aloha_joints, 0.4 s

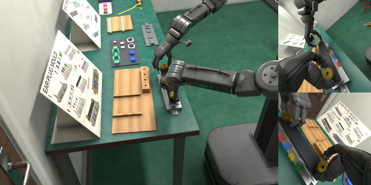R joints 22 28 -47 101 14 -63 35, 499 -99 83, 1 0 -100, 96 27 1, 42, tips 12 10 105, 20 66 106, 6 65 106, -9 34 55, -18 33 50. L joints 43 33 -63 80 82 -56 -54, 496 88 81, 0 0 -100, -11 99 0, 43, tips 13 -10 104, 20 -65 105, 5 -66 106, -9 -34 54, -18 -33 49. Torso joints 852. Base. Camera 678 887 812, -4 -75 -66, -99 12 -7
[0.742, 0.568, -1.094, 1.394, 1.427, -0.978, -0.945, 0.54, 0.013, -0.010, 0.104, 0.020, -0.065, 0.105, 0.005, -0.066, 0.106, -0.009, -0.034, 0.054, -0.018, -0.033, 0.049, 0.381, 0.494, -0.822, 1.759, 0.250, -1.103, 0.606, 0.53, 0.012, 0.010, 0.105, 0.020, 0.066, 0.106, 0.006, 0.065, 0.106, -0.009, 0.034, 0.055, -0.018, 0.033, 0.050, 0.852, 0.000, 0.000, 0.000]

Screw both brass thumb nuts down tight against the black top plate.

[0.759, 0.505, -1.099, 1.348, 1.357, -0.936, -0.822, 0.39, 0.013, -0.016, 0.104, 0.020, -0.066, 0.106, 0.005, -0.066, 0.106, -0.009, -0.034, 0.055, -0.018, -0.033, 0.049, 0.465, 0.457, -0.865, 1.657, 0.359, -1.039, 0.466, 0.40, 0.013, 0.015, 0.105, 0.020, 0.066, 0.106, 0.006, 0.065, 0.106, -0.009, 0.034, 0.055, -0.018, 0.033, 0.049, 0.852, 0.000, 0.000, 0.000]
